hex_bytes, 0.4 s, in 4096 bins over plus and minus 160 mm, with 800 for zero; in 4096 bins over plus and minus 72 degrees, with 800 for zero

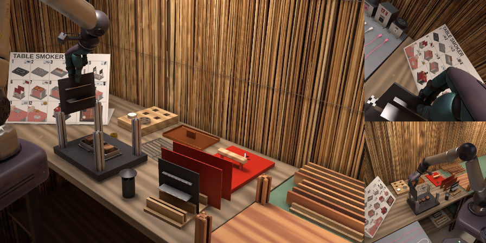R -352 389 1290, -4 100 7, -70 -8 71, 0, tips 15 40 124, 24 52 125, 6 53 125, -10 43 56, -22 42 51. Base. Camera 654, 1 39 92, 100 -2 0

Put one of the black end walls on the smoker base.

80F7D4ADB80D8097F2FEB800800800800800800800800800800800800800800800800800800
